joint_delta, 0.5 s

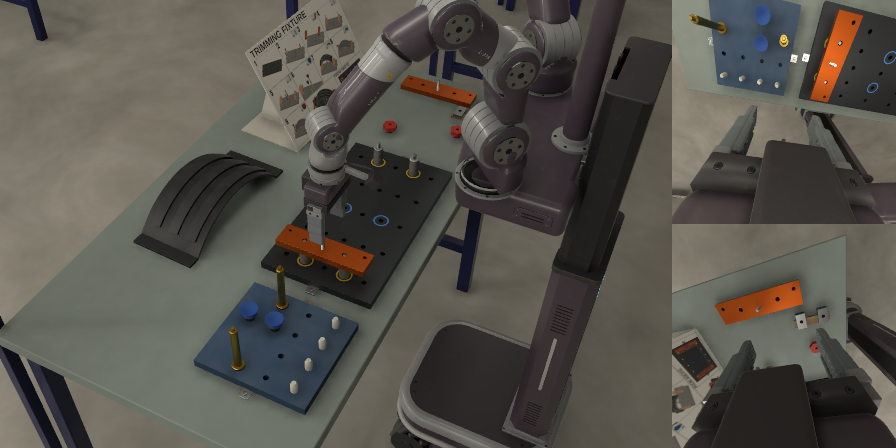R joints 44 31 27 92 0 30 51, 349 -468 184, 0 0 -100, -100 9 0, 88. L joints 44 1 37 102 1 41 -45, 299 417 295, 1 0 -100, 0 -100 0, 74. Torso joints 832. Base. Camera -200 1361 1320, 33 -64 -69, -89 -45 0

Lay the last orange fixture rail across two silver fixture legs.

R499613496403500485926497 L507499493496492515504500 B500500500
